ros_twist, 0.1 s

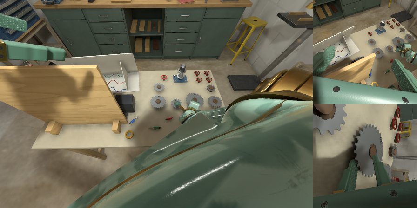R 258 -432 30, 38 -73 -57, 26 -50 82, 30. L 401 21 506, 35 -71 -61, -93 -33 -15, 110. Base. Camera 92 -40 622, 43 -30 -85, -57 -82 0

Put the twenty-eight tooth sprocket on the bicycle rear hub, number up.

right_twist: {linear: {x: 0.000, y: 0.000, z: 0.000}, angular: {x: 0.00, y: 0.00, z: 0.00}}
right_gripper: {position: 0.030}
left_twist: {linear: {x: 0.000, y: 0.000, z: 0.000}, angular: {x: 0.00, y: 0.00, z: 0.00}}
left_gripper: {position: 0.110}
cmd_vel: {linear: {x: 0.000, y: 0.000}, angular: {z: 0.00}}
